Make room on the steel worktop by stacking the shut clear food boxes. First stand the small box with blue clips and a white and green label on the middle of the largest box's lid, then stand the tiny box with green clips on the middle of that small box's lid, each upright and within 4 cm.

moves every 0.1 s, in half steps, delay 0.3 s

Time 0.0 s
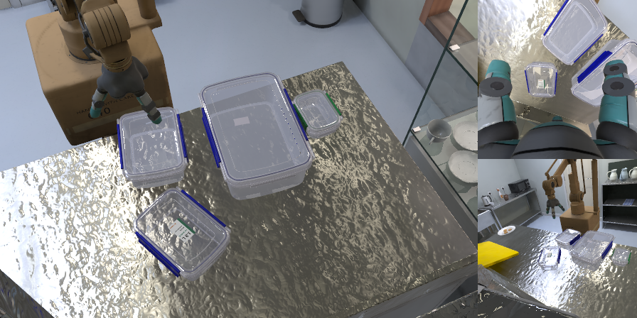C557 R435719438500600500593500537133t500420620i570540620m430540620e388635531

hold
R502504497499498502500t500504500i497498500m503498500
R506512495499496502500t500507500i494496500m506496500
R514522488497492505500t500510500i492495500m508495500
R519534479493486507500t500509500i493496500m507496500
R527548472490480510500t500507501i490494502m510494502
R533560467489476512500t500499499i501500499m499500499
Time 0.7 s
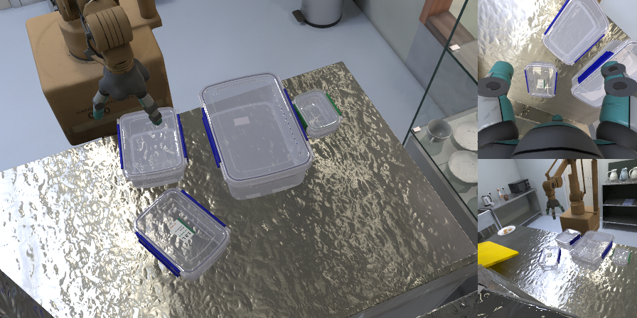C557 R436721437498600499592502540126t500426620i563537620m437537620e390635528

R539574462489470516500t500501499i500500499m500500499
R543584457485464521500t500505500i495497500m505497500
R544588455484460526500t500518501i479488500m521488500
R543588457485458528500t500501500i500500499m500500499
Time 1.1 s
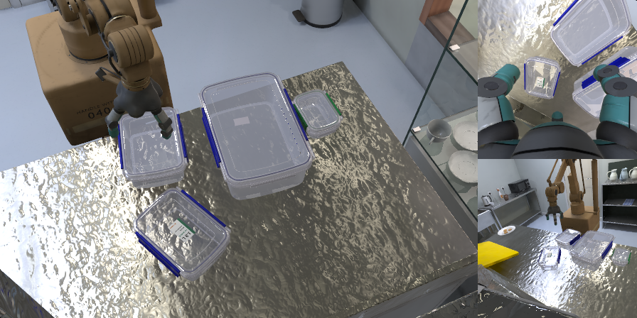C557 R442734430490599491583513555116t500431620i559534620m441534620e397637518

R540586460487456532500
R537584465488454535500t500492499
R530578472489456536500
R525568478490460535500
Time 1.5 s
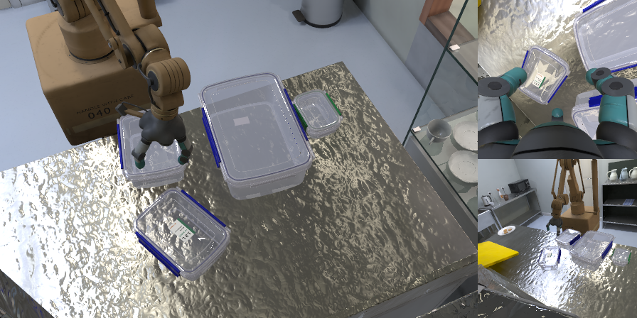C557 R451752421476594476558534574102t500437620i553530621m447530621e411645503

R518554485493466531500
R511544491494472525500
R506532495496480519500
R502520497498488513500
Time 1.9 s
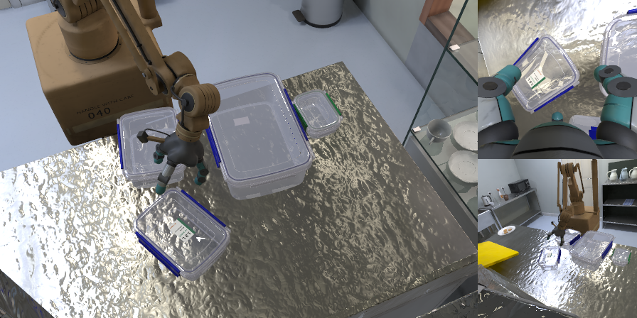C557 R456767415463584461524550583112t500434620i558533619m442533619e424655494

R501510498499492509500
hold
R500500500
hold
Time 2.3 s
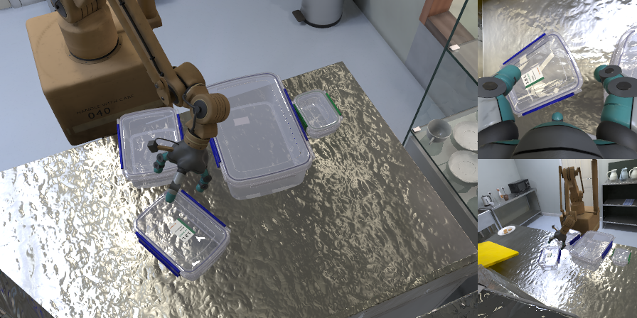C557 R457772414458579455510553584113t500434620i558533619m442533619e429659492

R500500500
R500506500
R500518500
R498534499500500497500
R498546496
R494544491
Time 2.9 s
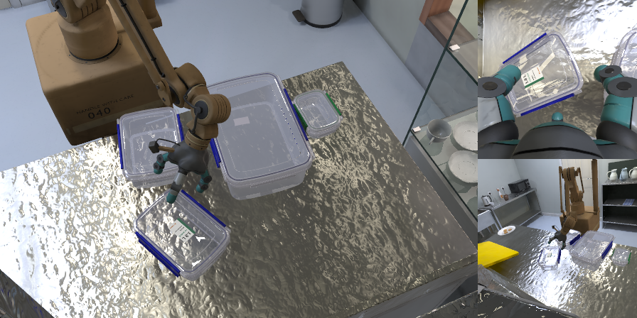C557 R457773414458579455509553584113t500434620i558533619m442533619e430661491

R488534486
R477518481
R466506476
R456500469
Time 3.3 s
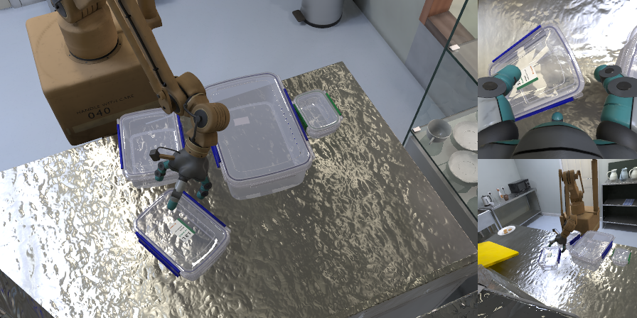C557 R457781413459579454509553584113t500434620i558533619m442533619e433666486

R448500463
R447500458
R446500455m500500501
R450500453
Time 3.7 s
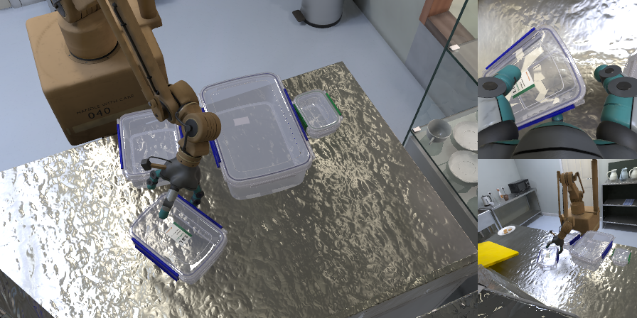C557 R450783408459579454509553584113t500434620i558533619m442534619e430667484

R451500451
R459498457m501499500
R468498465
R485500482496500499500
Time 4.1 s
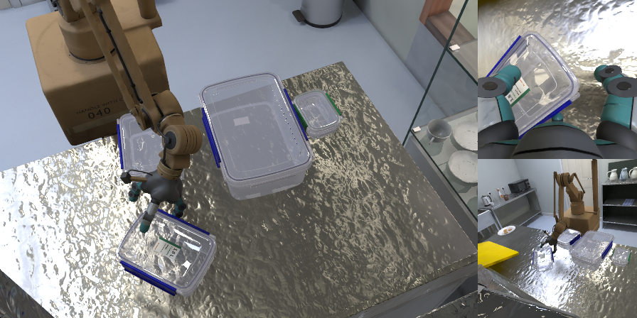C557 R438783398459579455509553584113t500434620i558533619m441534620e423667478

R502502497490500498500
R519504508479500492500
R534506511468500490500
R546510508465500488500
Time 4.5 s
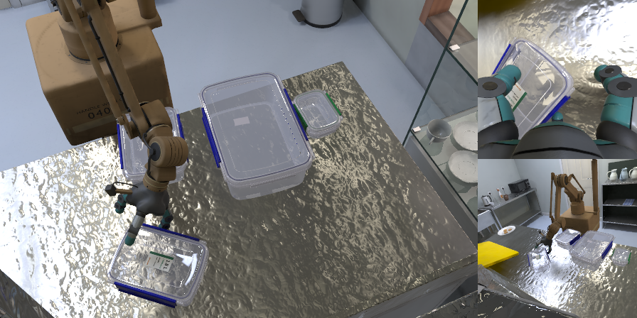C557 R433783392459579454509554584113t500434620i558533619m442533620e421668476

R555512502465498488500
R557514499468498487500
R558516497472498488500
R552514495478498489500
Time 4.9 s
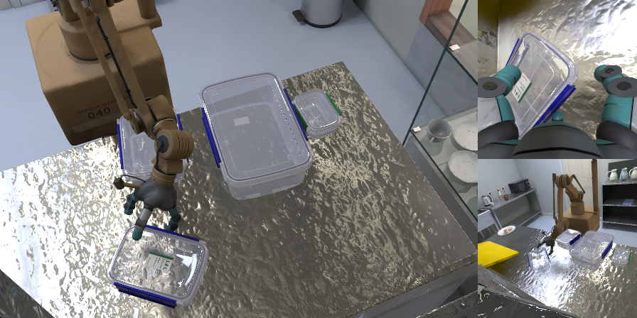C557 R439785393464571439513568572112t500434620i558533619m443533620e425670477

R541510494484498491500
R524504497
R510502500497498498500
hold
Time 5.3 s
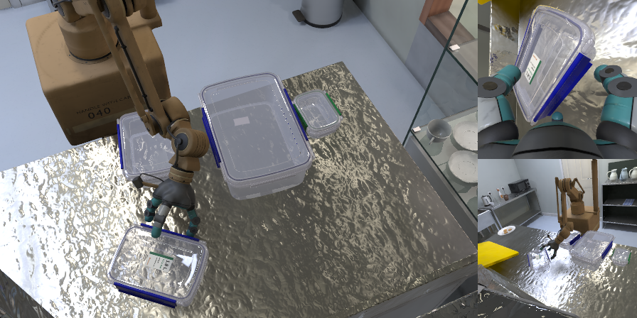C557 R451788393471560425519580557112t500434620i558533619m443533620e433677476

R498500499500500500500
hold
R497508500500498500500
R494522501500494500500
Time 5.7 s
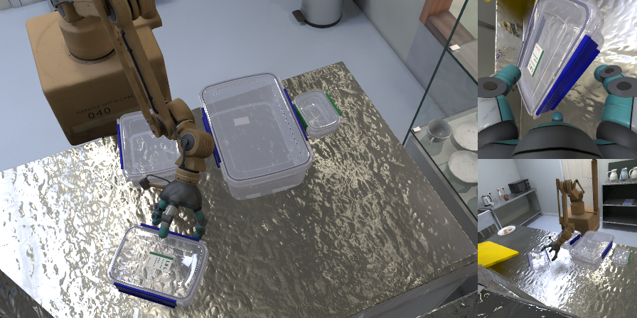C557 R454789392473557423520582554112t500434620i558533619m443533620e435679476

R490532493502494501500
R488536482500494503500
R490526473
R489512470
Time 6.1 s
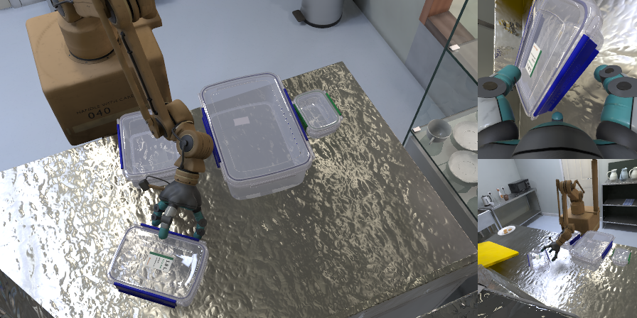C557 R454791392474557422519582554112t500434620i558533619m443533620e435680475

R491496474
R492486480
R494478484
R495472487
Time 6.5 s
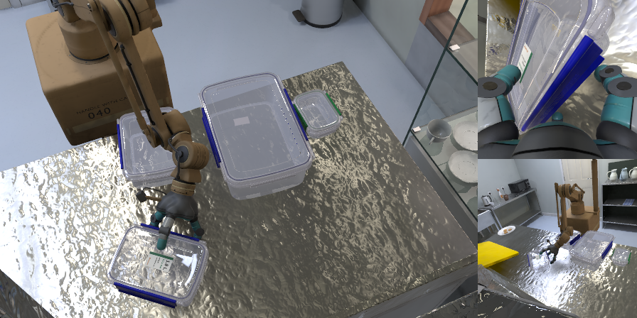C557 R451796387475557422517582555112t500434620i558533619m443533620e434685471

R495468489
R497468490
R497468490i500500501
R497468490
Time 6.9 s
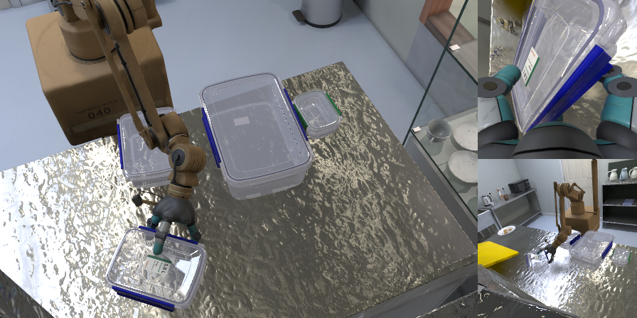C557 R450791383475557422517582555113t500434620i558533619m442533620e431681471

R497472493
R499478494
R498486496
Ri499499500
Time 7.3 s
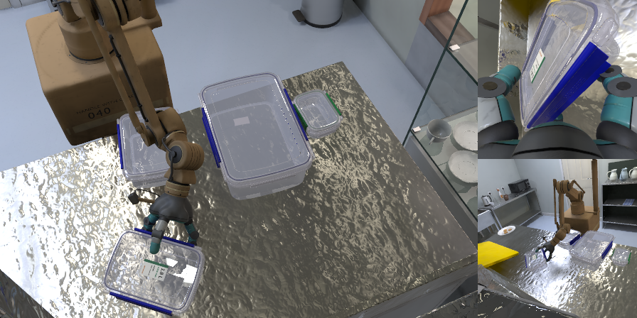C557 R449785381475558422517582555113t500434620i559534620m442533620e429677473

hold
hold
Rt500512500
Rt500531500
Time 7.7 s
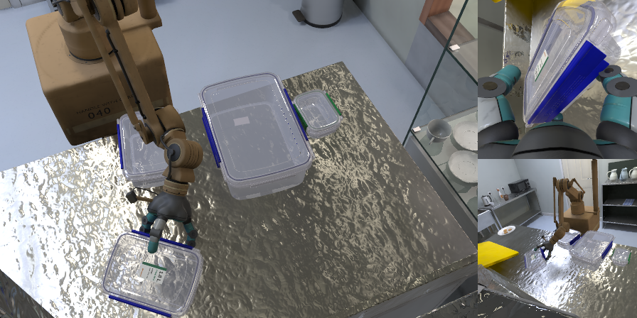C557 R449783380475557422517582555113t500434620i558534620m442533620e428676474

Rt500517506
Rt500513506
Rt500514504
Rt500516501
Rt500521497
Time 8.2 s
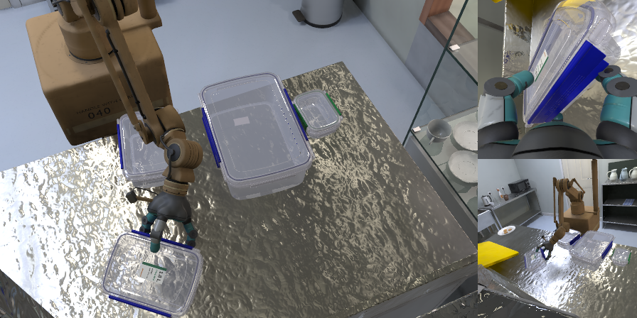C557 R449783380475557422517582555099t500454624i558533620m442533620e428676474

Rt500524493
Rt500525491
Rt500525490i498499500
Rt500527487
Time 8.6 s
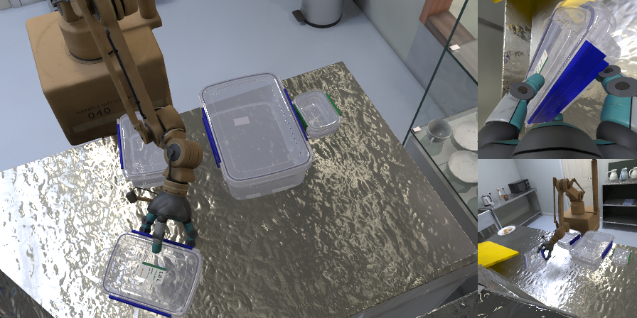C557 R449783380475557422517582555089t500469626i558533620m442533620e428676474

Ri496498500m502499500
R502500501503500500500i495498501m503499501
R502496501503500500500i495497501m504498501
R500490500500500500500
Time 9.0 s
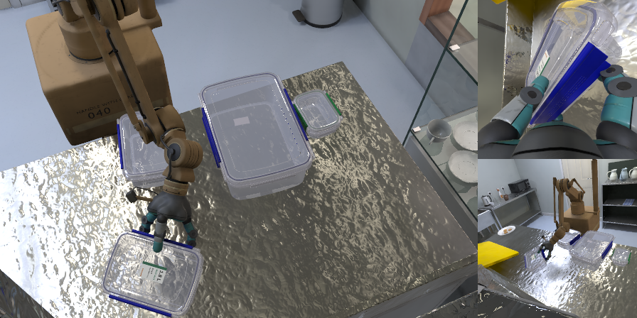C557 R449783380475556421517583554088t500474626i560535619m441534619e428676474

R500476503493500503500
R502462504487500505500
R505450511477500508500
R509446516469498510500
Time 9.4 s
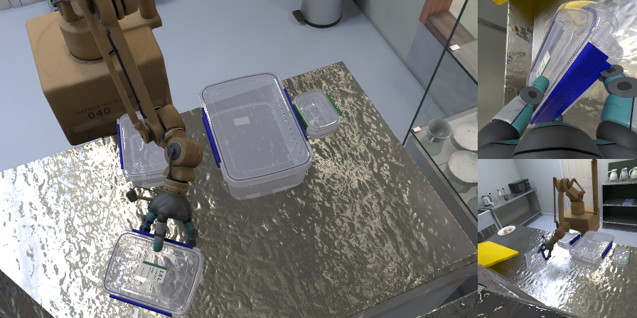C557 R449781380475555420517583552088t500475625i560534619m441534619e428675474

R513446524465498512500
R518452530466498510500
R517464529474500506500
R512478521482500505500
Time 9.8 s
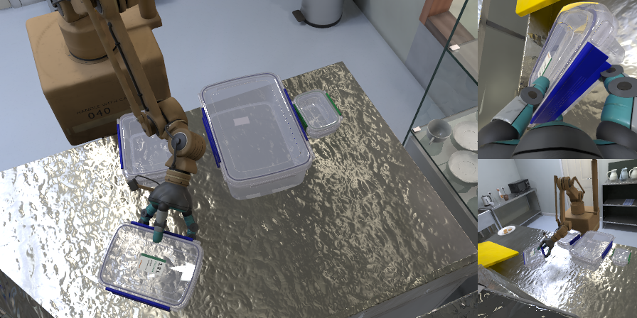C557 R451771383473539412511592538087t500475625i560534619m441534619e431673478

R505490511
hold
hold
R499498502
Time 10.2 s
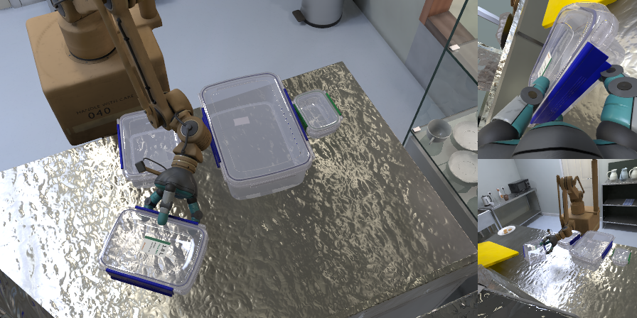C557 R454765388472523407507597522087t500475625i560534619m441534619e434673480

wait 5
R506492512497498500500
R513488526
R526480547
R536476564499498502500
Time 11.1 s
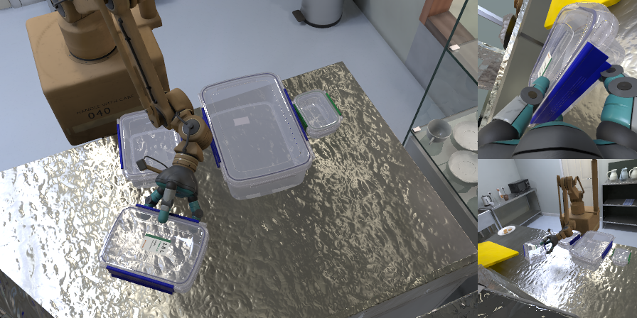C557 R454764388472523407507597522087t500475625i560534619m441534619e434673480

R544474580
R550476589
R552480593498498499500
R553484591
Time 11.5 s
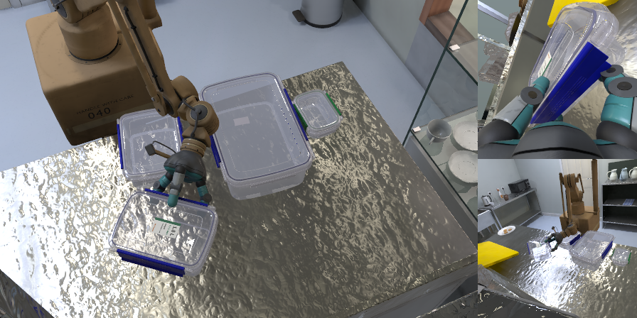C557 R460761399473522406506597522087t500475625i560534619m441534619e436670485

R552486593
R554488594
R554490594
R555492592499498502500
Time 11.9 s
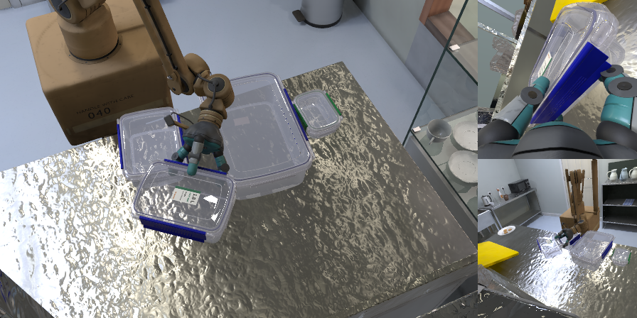C557 R472757420474522406506598521087t500475625i560534619m441534619e443665499

R554494594
R554496594
R554496594
R554498594
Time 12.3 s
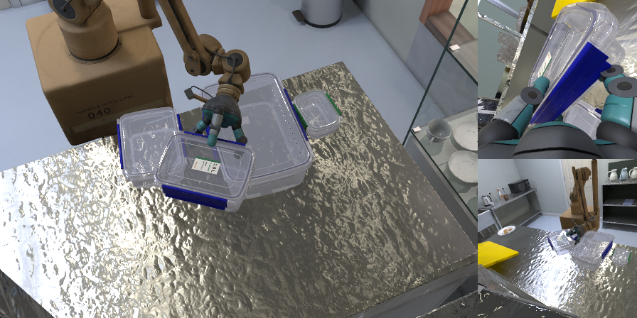C557 R482755437475522406505598521087t500475625i560534619m441534619e447664508

R554498594500498500500
R554500594
R554502594
R553504591
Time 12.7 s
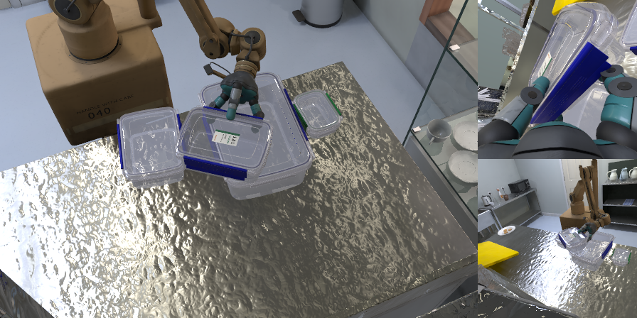C557 R493755456475522406505598521087t500475625i560534619m441534619e451665519

R551506584498498499500
R544508577
R533508557
R521508537
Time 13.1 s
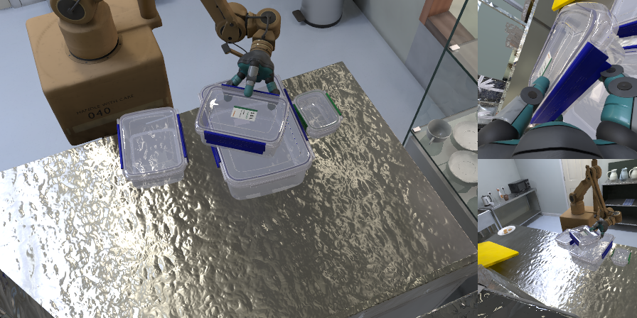C557 R505756477476522405505598521087t500475625i560534619m441534619e456668532

R510504517
hold
hold
hold
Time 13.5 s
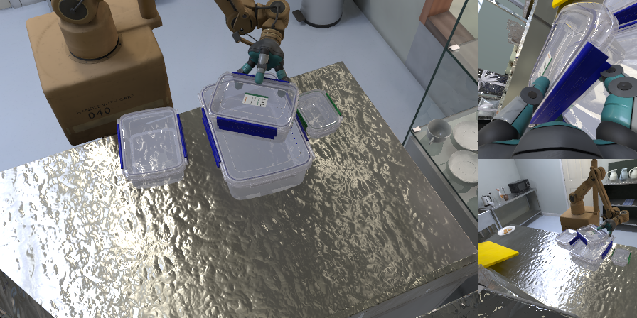C557 R511757486477522405505598521087t500475625i560534619m441534619e459671537

R498506496502500501500
R496512495
R498516496
R498518499501500498500
R498516499
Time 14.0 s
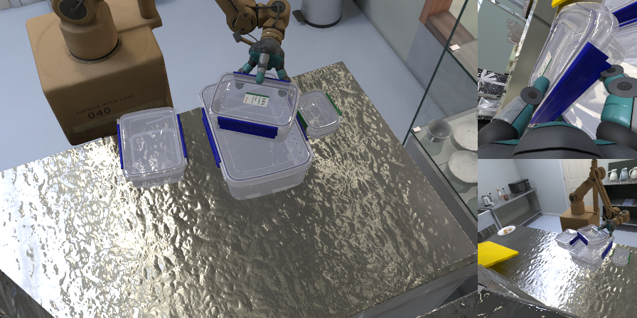C557 R511758486477522405505597522087t500475625i560534619m441534619e459671537

R498510499
hold
hold
hold
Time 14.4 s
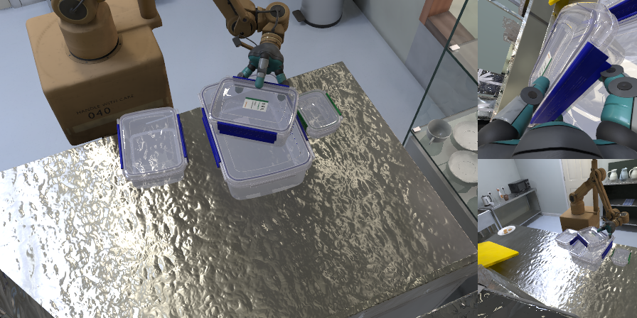C557 R510761485477524406506597523087t500475625i560534619m441534619e460674537

R500504497t500519491i497498501m502499501
Rt500496501i507504499m493504499
Rt500468502i519511493m480512493
Rt500442492i525515487m475515487
R500500500t500430476i524514483m476514483
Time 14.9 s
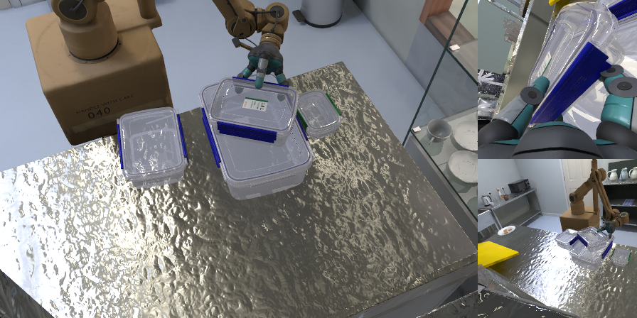C557 R510762486477523405507597522088t500475625i560535619m441534619e461674537

R499498502502500501500
Rt500472480
hold
R500500500
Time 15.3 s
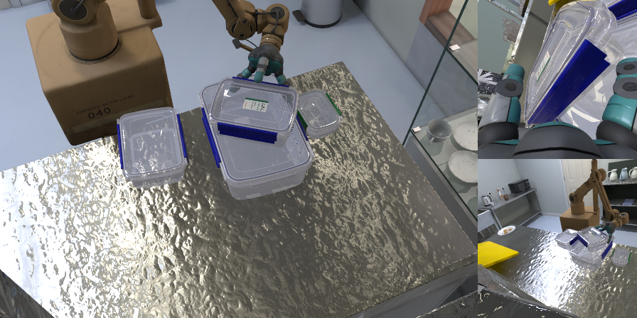C557 R510762485477523406506597523133t500424622i582547610m418547610e461674537

R500500503t500502503i498499503m503498504
R501498506t500507506i495497506m506496507
R504494512t500510509i492495509m509495509
R503492520500500497500t500509508i492495509m508496508
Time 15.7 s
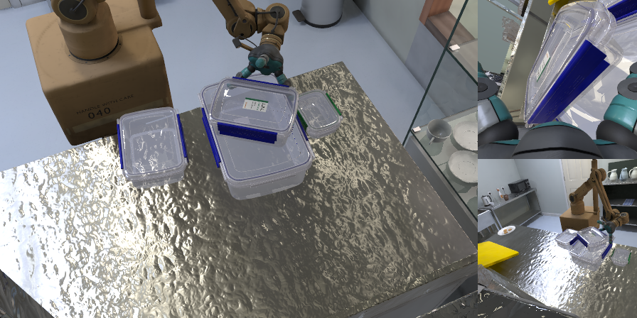C557 R510762485477524406505597523133t500397602i589552602m411552602e461674537

R504488525502502490500t500505504m504498503
R507484525505506479500t500501500i502501498m501500500
R511480520509510467500t500505503i499500500m507496505
R515476513512514455500t500501501i508504492m501499501
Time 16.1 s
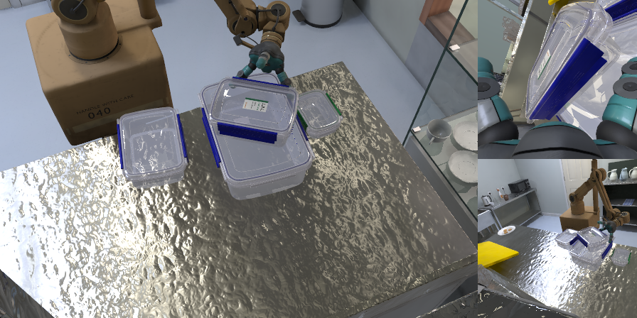C557 R511761488477524406506597523133t500406610i583548609m418547610e460674538

R520476509515518444500i504502496
R525478506515522440500i500500499
R531480505516526438500i495497505
R537482504518530439500i494496506
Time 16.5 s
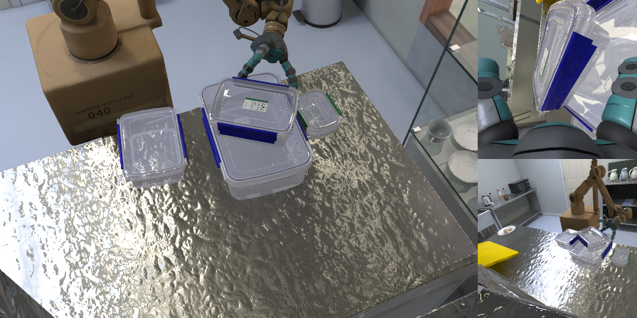C557 R513758492477534409529592527133t500410613i582548610m422545613e456668539

R542488503520532441500t500508505i495497504m511494507
R546494501520536443500t500500499i499500500m500500501
R550498501520538443500t500499499i499499501m499501499
R553502501521540446500
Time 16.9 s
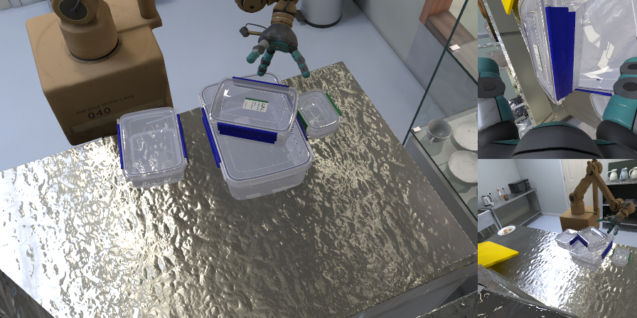C557 R520754493480553418570567526133t500409613i582547610m421546612e450661537

R553506501521544449500
R553512501522546452500
R555520502522548454500
R555526502525548457500
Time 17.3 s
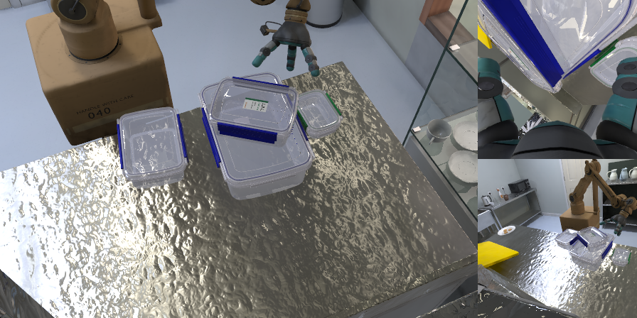C557 R531753494485573434596526507133t500409613i580546612m422545614e450661533

R553532498526550460500
R550538498526554462500
R546544498527556465500
R542550500527556468500
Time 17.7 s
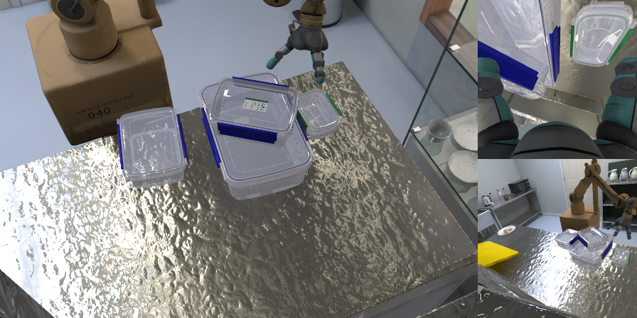C557 R541757494489585449597499478133t500409613i579546613m421545613e453664531

R536560498527558472500
R530568499529558476500
R524570500528552481500
R517568500523544484500
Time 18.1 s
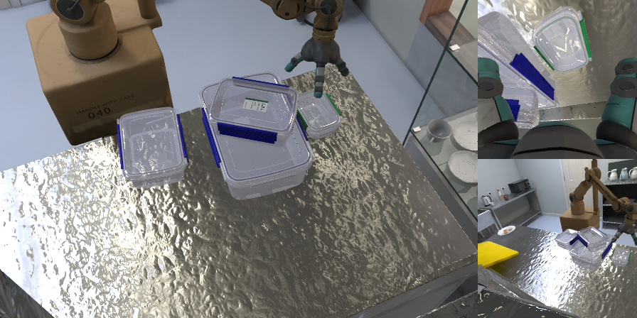C557 R551766494495595469578484440133t500409613i579546613m421545613e458671526

R510558500517534490500
R504544498512522494500
R501526498508510496500
hold
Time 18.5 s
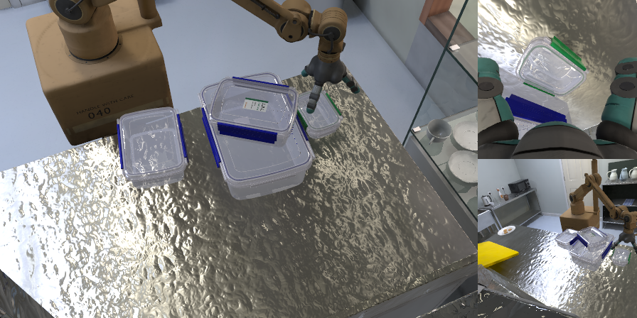C557 R556780494501599487547488413133t500409613i579546613m421545613e463680521

hold
R499500502500500500500
hold
hold
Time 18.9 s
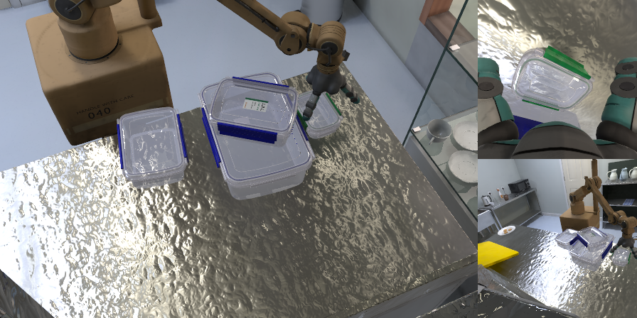C557 R557786494503600493538492408133t500409613i579546613m421545613e464683519

R498510499
R496522499
R492532497
R488534496
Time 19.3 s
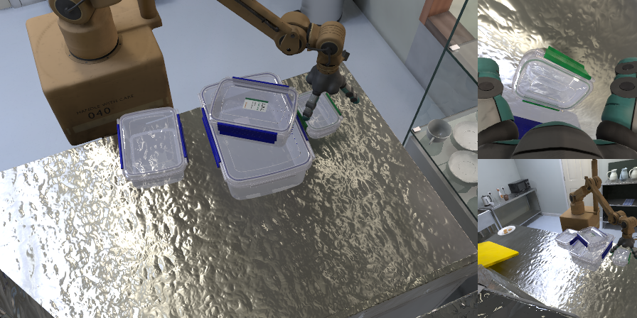C557 R557787494503600493537492408133t500409613i579546613m421545613e464684519

R486532495
R486526495
R488520496
R491514496
